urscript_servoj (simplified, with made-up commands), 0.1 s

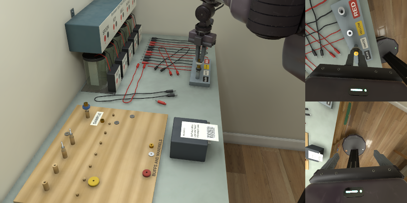R joints 157 23 -123 137 -43 41 -157, 300 -69 322, 0 0 -100, 0 -100 0, 110. L joints 90 3 -119 45 -68 20 84, 616 84 93, 0 -1 -100, -80 -61 1, 13. Torso joints 827. Base. Camera -377 631 635, 78 -25 -58, -30 -95 1
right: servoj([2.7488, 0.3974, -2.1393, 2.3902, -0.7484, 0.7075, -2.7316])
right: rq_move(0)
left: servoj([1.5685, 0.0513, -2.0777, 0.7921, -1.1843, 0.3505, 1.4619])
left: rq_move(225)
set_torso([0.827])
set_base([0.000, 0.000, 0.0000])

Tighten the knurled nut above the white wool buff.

right: servoj([2.7498, 0.3979, -2.1386, 2.3898, -0.7489, 0.7090, -2.7318])
left: servoj([1.6155, 0.0306, -2.1988, 0.8340, -1.1070, 0.4388, 1.0568])
left: rq_move(254)
set_base([0.000, 0.000, -0.0002])
